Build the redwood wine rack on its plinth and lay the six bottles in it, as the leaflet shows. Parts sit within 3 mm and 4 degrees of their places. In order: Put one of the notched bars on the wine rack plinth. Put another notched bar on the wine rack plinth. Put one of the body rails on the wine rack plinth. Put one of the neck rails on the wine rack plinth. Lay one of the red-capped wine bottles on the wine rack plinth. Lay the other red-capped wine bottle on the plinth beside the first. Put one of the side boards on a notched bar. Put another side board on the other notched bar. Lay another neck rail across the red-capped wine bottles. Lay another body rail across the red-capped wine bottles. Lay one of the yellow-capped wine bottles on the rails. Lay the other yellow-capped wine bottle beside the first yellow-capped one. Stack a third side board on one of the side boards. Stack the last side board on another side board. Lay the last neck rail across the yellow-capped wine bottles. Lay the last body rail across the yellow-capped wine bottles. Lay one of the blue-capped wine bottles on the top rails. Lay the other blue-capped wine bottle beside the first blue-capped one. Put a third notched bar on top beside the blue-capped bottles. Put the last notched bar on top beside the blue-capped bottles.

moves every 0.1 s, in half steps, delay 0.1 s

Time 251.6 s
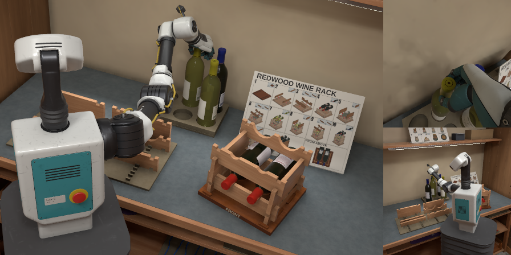C538 R535746694483589542593500537022t517530624i523567624m504568623r487577622l472579609e499736593

Rt501532485
Ri498487496
hold
Rt502530486
hold
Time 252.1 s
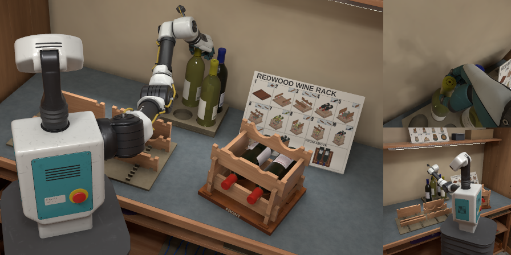C538 R535746694483589542593500537021t517532623i524567624m504569623r487577622l472579609e499736593

hold
R501490496
R501488496
R498482496
R498476496
R496466495
R497454493
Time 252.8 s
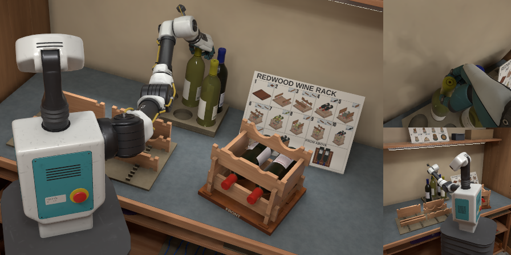C538 R535745694483590541593501537021t516532623i524567624m504569623r487577622l472579609e499735593

R498448492
R499444490
R498452492
R498462492
R497478493
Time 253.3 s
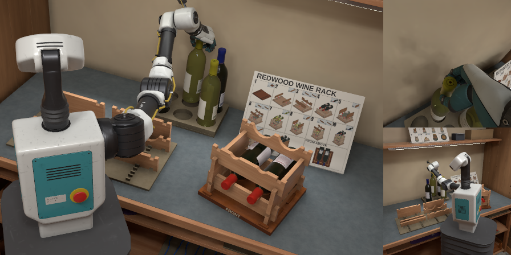C538 R535736694483589542593500537021t516532623i524567624m504569623r487577622l472579609e498730594

R500484493
hold
hold
hold
hold
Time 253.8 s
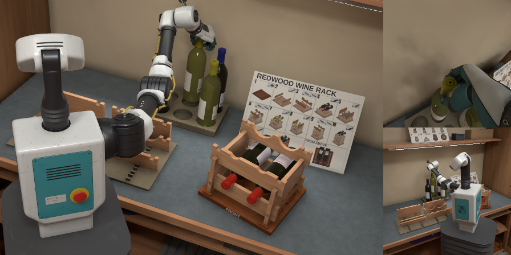C538 R535736694483589542593500537021t516532623i524567624m504569623r487577622l472579609e498729595

hold
R498488492
hold
hold
hold
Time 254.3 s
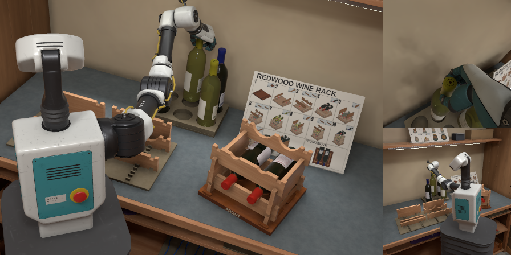C538 R535736694483589542593500537021t516532623i524567624m504569623r487577622l472579609e498729595

R492480494501498498500
R485472497501496498500
R473468501502492501500
R466472504502488501500
R453478509500484500500
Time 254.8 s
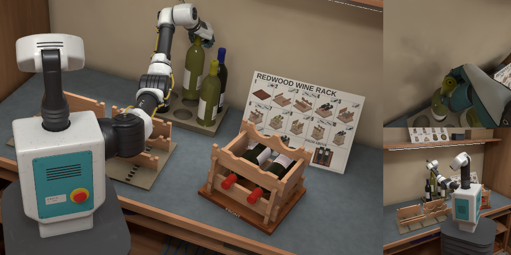C538 R532733695482589542592500540021t516532623i524567624m504569623r487577622l472579609e497728595

R442480514501480498500
R428480517501476498500
R421484517501472498500
R411488517500470500500
R408488515500468500500
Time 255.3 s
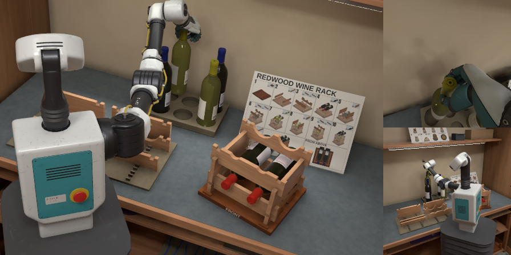C538 R517731700475589538583499556021t516532623i524567624m504569623r487577622l472579609e491725596

R404486510500468500500
R406486504501470498500
R404486496503472499500
R405488487502476501500
R405492480500476500500
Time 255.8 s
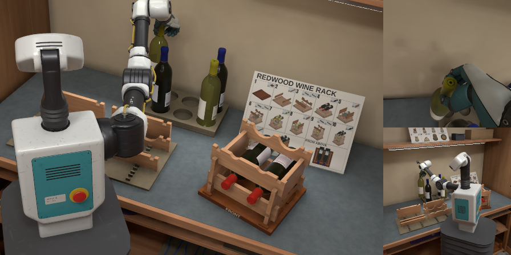C538 R494731702467589531566499575021t516532623i524567624m504569623r487577622l472579609e483725597

R406496475500478500500
R406498471501478498500
R406500468500478500500
R408498465500478500500
R409500463500478500500
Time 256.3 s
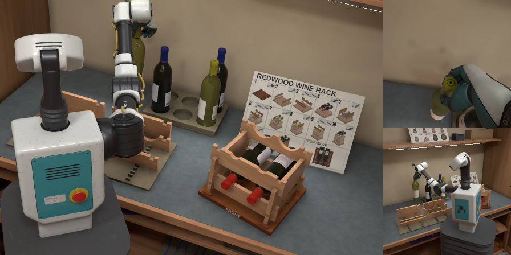C538 R471733697463590524552499586021t516532623i524567624m504569623r487577622l472579609e474733595

R409500463501478498500
R411500464500478500500
R419498467500478500500
R426500470500478500500
R437498475501480498500
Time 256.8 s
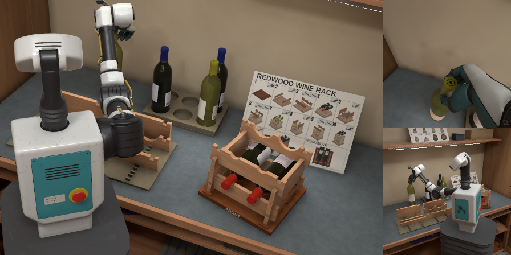C538 R451736689459590517536499593021t516532623i524566624m504569623r487577622l472579609e465740592

R450496478500484500500
R462494482500488500500
R471496485500490500500
R482492490
hold
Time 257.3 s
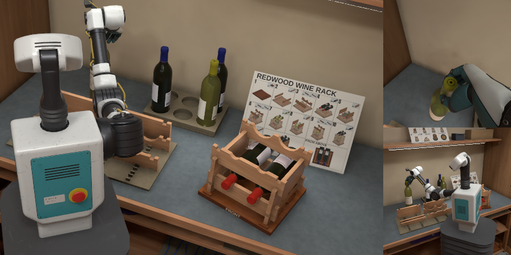C538 R440738685458590512525499597021t516532623i524566624m504570623r487577622l472579609e460742590

hold
R501488496
hold
hold
hold
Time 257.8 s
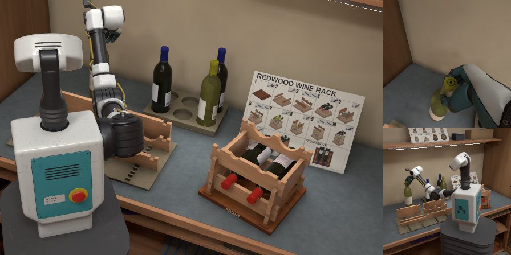C538 R440738685458590512524499597021t516532623i524566624m504570623r487577622l472579609e460742590

hold
R501488496
hold
hold
R501498496
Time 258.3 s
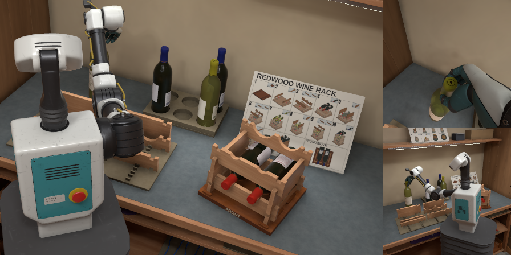C538 R440738685458590512524499597021t516532623i524566624m504570623r487577622l472579609e460742590

R501508496
R501518496
R501518496
R499518494
R499516494
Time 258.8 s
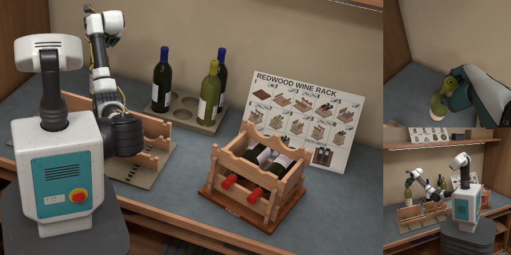C538 R440743686458590511524499597021t516532623i524566624m504570623r487577622l472579609e461745589

R499512494
R502510494
R501506496
R501504496
R501504496
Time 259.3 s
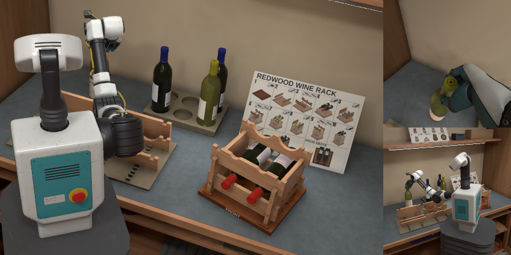C538 R440748685458590512524498597021t516532623i524566624m504570623r487577622l472579609e461748588

hold
hold
hold
R499508497t501515494i499493498m501492497
Rt499500500i499500500m500499500
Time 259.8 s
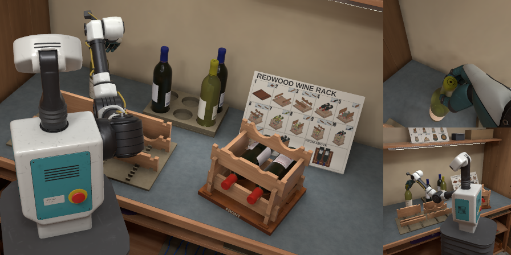C538 R440748685458590512524498597021t517532623i524566624m504569623r487577622l472579609e461749588

Rt499498500i500502500m500502500r500502500l500502500
R499508497t499497500i500504500m500505500r500505500l500505500
Rt499487500i500511500m500512501r500511500l500510500
Rt498480500i500517501m500514502r500510500l501507500
Rt498480500i497512501m500508502r500503500l500503500
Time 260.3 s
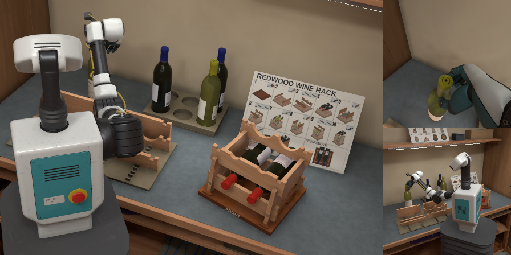C538 R440750685458590512524499597039t516522624i525574624m504577624r487584622l472587610e461749587

Rt499489500i497504501m500502501r500497500l500498500
Rt500499500l499499500
Rt500503501
Rt500504501l500499500
hold
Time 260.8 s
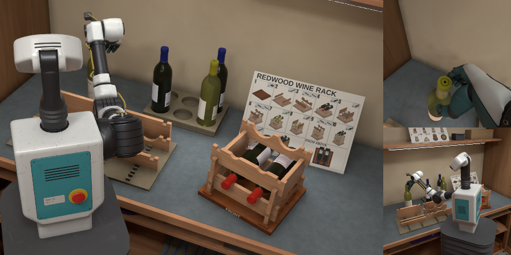C538 R440750685458590512524499597057t515510624i522582626m504582625r487584622l472587609e461749587

Rt500501500
Rl500499500
hold
hold
hold
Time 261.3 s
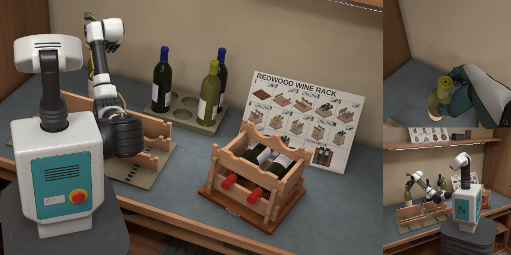C538 R440750685458590512524499597056t515511624i522582626m504582625r487584622l472585610e461749587

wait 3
R498480496t500490500i499510500m500510500r500509500l500509498
R498460496t500479499i499521499m500522500r500521500l500518494
R498434496t500479499i500519500m500521500r500518499l500517493
R499422497r500511499
R505426496501500503500i500505499r500505499
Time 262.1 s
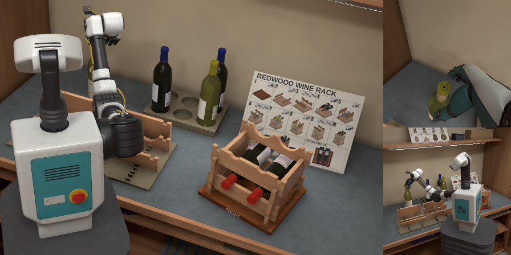C538 R440742685458590512524499597096t515491624i521602625m504603625r487602622l472602604e461746589

R515446496501500506500
R534478492504500515500
R553506490506500523500
R562542486509500533500
R562566486510500538500
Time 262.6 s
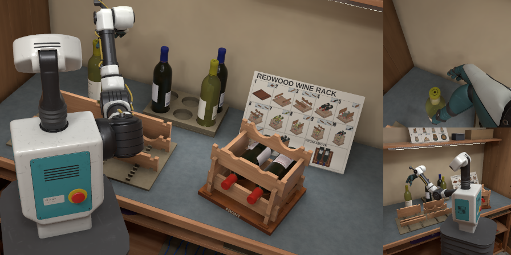C538 R447735684449585514525499597096t515489623i521605624m504605625r487606621l472604602e466744591

R551592486511498541500
R537604489510498543500
R522612488510498543500
R514610490509500544500
R504600491508500542500
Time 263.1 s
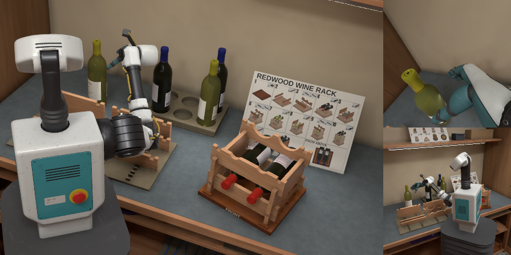C538 R456758682423561520524499597096t515489623i521605624m504605625r487606621l472604602e490766579

R497590491509500540500
R493572493509502533500
R493552493508502527500
R493526496
R496510495
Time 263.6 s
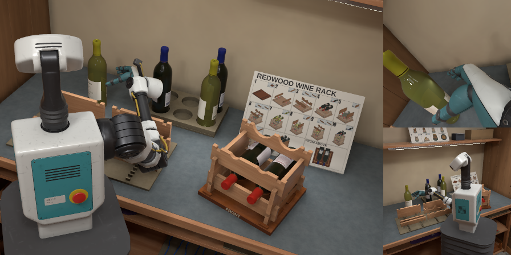C538 R455775681410536523525500597096t515489623i521605624m504605625r487606621l472604602e498776567

hold
R498496496500500500500
hold
R486500500
R463508504
R446514509
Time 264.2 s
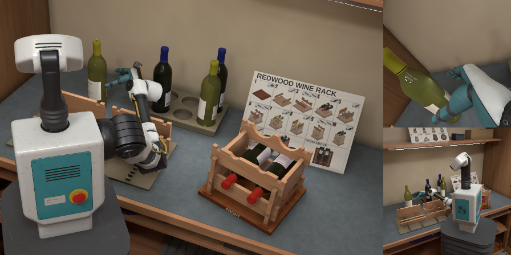C538 R453777681409535523525500597096t515489623i521605624m504605625r487606621l472604602e498777566

R438516509
R452512506
R473504501
R491500499
hold
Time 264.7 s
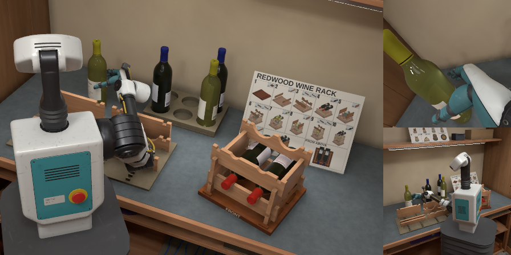C538 R443780683409535523525500597096t515489623i521605624m504605625r487606621l472604602e488777568

hold
hold
hold
R500496500
hold
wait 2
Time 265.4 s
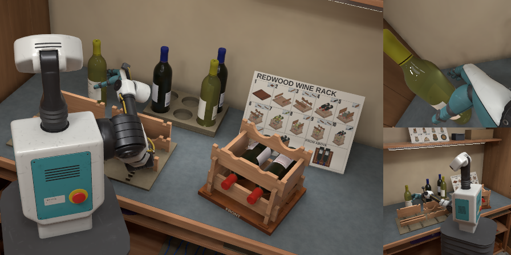C538 R443780684409535523525500597096t515489623i521605624m504605625r487606621l472604602e488777568

R482502502
R465508505
R453514509
R454512508
R471508504
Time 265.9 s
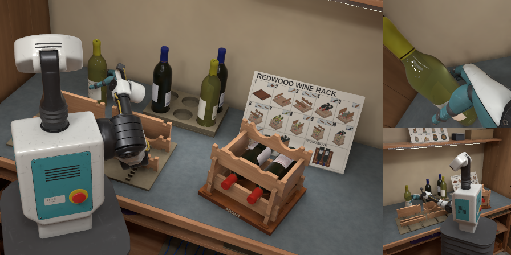C538 R437783685409535523525500597096t515489623i521605624m504605625r487606621l472604602e483777570

R486500500
hold
hold
Rt500508501i500493501m500495500r500494500l500497502
Ri500492501
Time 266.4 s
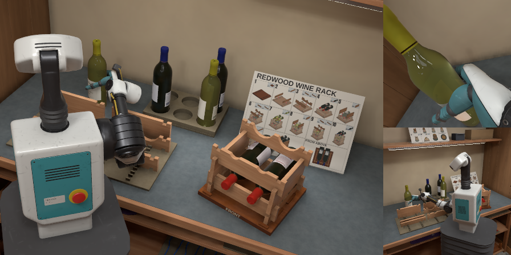C538 R434784686409535523525500597096t515489623i521605624m504605625r487606621l472604602e480776570

Ri500493500m500495500r500494500
Rt500505500i500495500m500495500r500494500l500497502
Rt500505500i500495500m500495500r500494500l500496502
Ri500494500m500495500r500494500
Rt500505500i500495500m500495500r500494500
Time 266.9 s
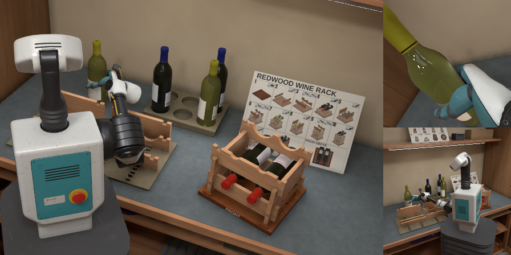C538 R434784686409535523525500597079t515500624i521593625m504596625r487595621l472598605e480776570

Rt500505500i500495500m500495500r500494500l501498501
Rt500505500i500494500m500495500r500494500l501498501
Rt500505500i500494500m500495500r500499500l500497501
Rt500499500i500495500m500495500l500496502
Rt500499500i501500500m500495500
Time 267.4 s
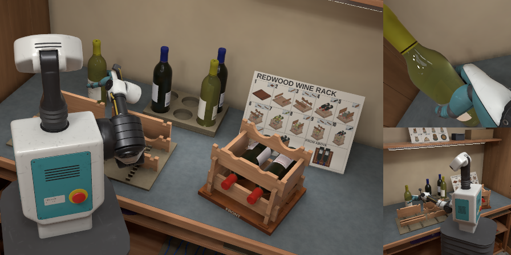C538 R434784686409535523525500597067t515505624i521585625m504589625r487590621l472594607e480776570

Rm500495500l500490502
Rt500508500i500496500m500499500r500498500l500489501
Rt501524499i499488500m500496500r500497500
Rt502539494i499480498m500492499r500495500l500498500
Rt503543491i499480497m500490498r500494500l501495501
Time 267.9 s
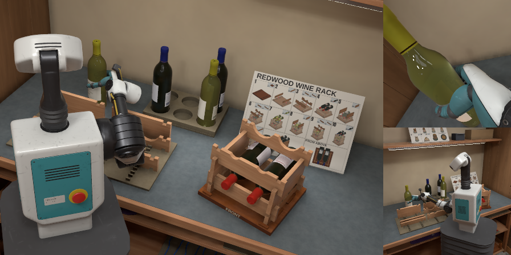C538 R434784686409535523525500597063t515506624i521583625m504585625r487589621l472586608e480776570

Rt502540492m500490498r500493500l501494501
Ri500480497
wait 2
R501488498
R501476498
R501456498
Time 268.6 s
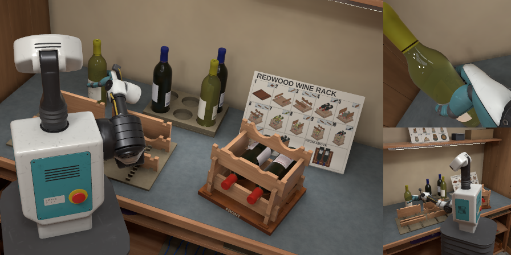C538 R434784686409535523525500597060t516509624i521582625m504585625r487588621l472587608e480776570

R499434497
R502418494506498499500
R507414486507494493500
R517418478510486485500
R525414473516480480500
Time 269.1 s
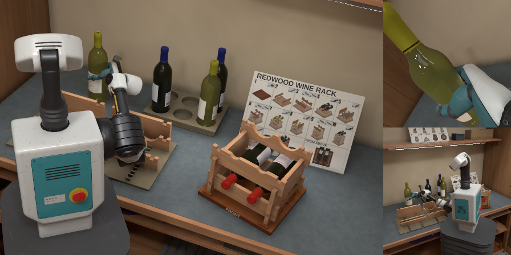C538 R435773685409536522523498597060t515509624i520582625m504585625r487588621l471587608e481775571

R531416468518474476500
R531416465520472475500t502538492r501493500l503494501
R532418464521472473500
R530420462521472473500
R533422462521472473500
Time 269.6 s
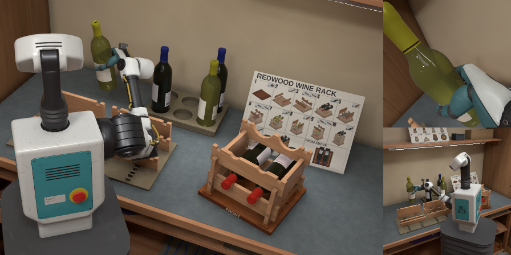C538 R442756678414549511503482598060t515508624i520582625m504585625r487588621l472587608e492771575

R533420462521470473500
R535422463521472473500
R533418462522472474500
R536420461522472474500
R535420459522472474500
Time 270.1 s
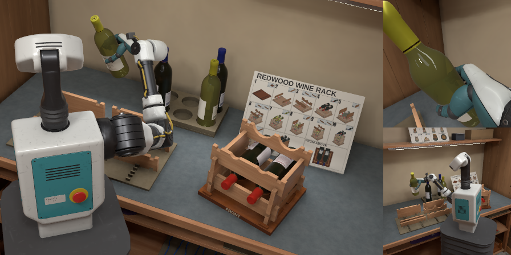C538 R450740670424565503475468591060t515508624i521582625m504585625r487588622l472586609e503762579

R538420458521472473500
R538418458522472474500
R540418459522472474500
R538420458521474476500
R538420458521474476500
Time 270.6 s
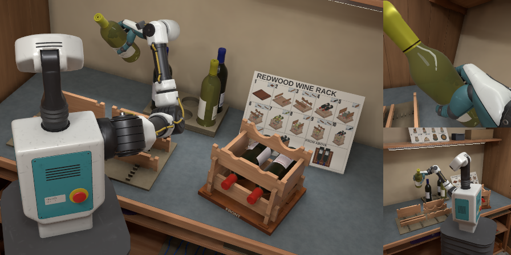C538 R459724661439579500448460576060t515508624i521582625m504585625r487588622l472586609e510749584

R537424460520474477500
R531434465518478481500t500539493l501495501
R525448471513484485500
R513464480509490489500
R505478489503496495500
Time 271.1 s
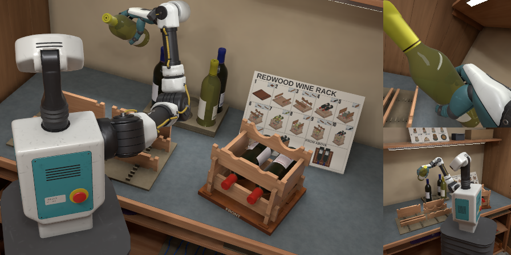C538 R468710653452588503429460558060t516508624i521582625m504584625r487587622l472586609e513738587

R501488496
hold
hold
R499490494501500498500
Rt499540492l502496501
B500499494
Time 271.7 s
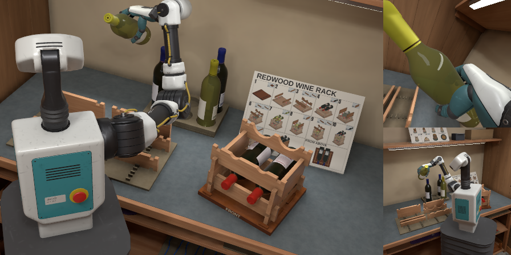C538 R469709653454589503428461557060t516508624i521582625m504584625r487587622l472586609e513737588

B499498483
B499497469
B498496457
B497495446
B497494437
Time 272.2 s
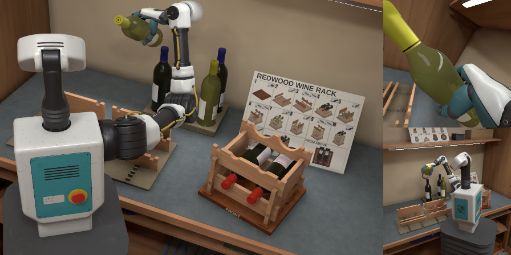C538 R482709650455589506432461562060t515508624i521582625m504585625r487588622l472586609e522737582

B497493430
B496492424
B496492421
B496492420
B496492421
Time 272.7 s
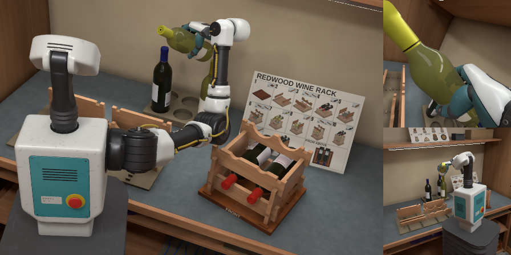C538 R525709633458589518450461577060t515508624i521582625m504585625r487588622l472586609e545737557

B496493424
R495488497501500498500 B496494430
B497494437
B498494446
B498496457
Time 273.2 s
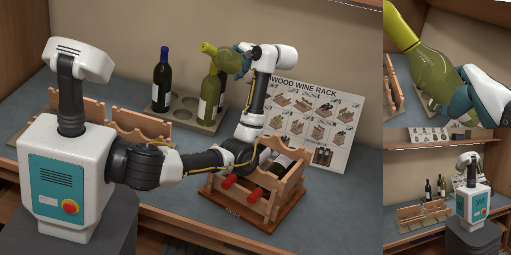C538 R562709605464589529472461588060t515508624i521582625m504585625r487588622l472586609e562737527

B498497470
B499498482
hold
R497490498
hold
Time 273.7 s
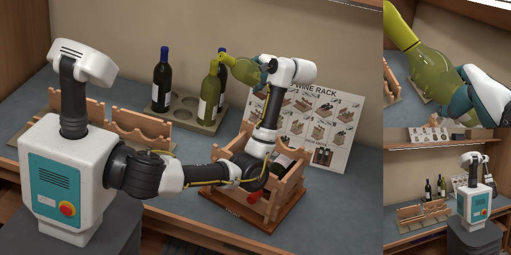C538 R575709592467589532481460590060t515508624i521582625m504585625r487588622l472586609e567737514

hold
hold
R504496491500496493500
R511506488501492488500t499539493i500481498r501494499l501497501
R522522481501486481500
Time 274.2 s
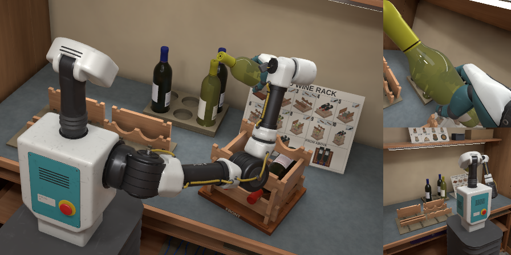C538 R575709593468589532480461590060t515508624i521582625m504585625r487588622l472586609e567737514

R531532475501482474500
R539542471500478468500
R541546467501476467500
R542550466502474465500
R543548464500474464500
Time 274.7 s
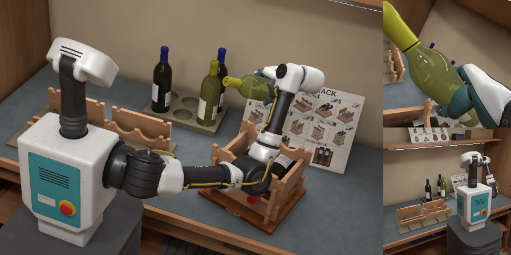C538 R584720588481594529459466585060t515508624i521582625m504585625r488588621l472587609e568738510

R543550464501474462500
R543550464501474462500
R542550466502474465500
R542548466500474464500
R542550466500476464500
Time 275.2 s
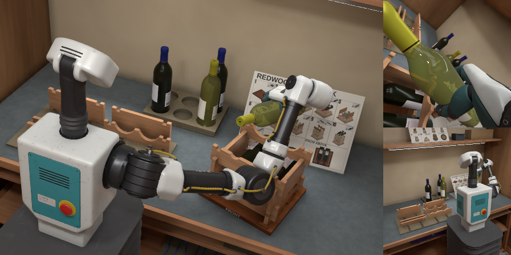C538 R596735580503596529434480573060t515508624i521582625m504585625r488588621l472587609e570740503

R540548466502476465500
R535538470500480471500
R526526476501484477500
R513510485500490486500
hold
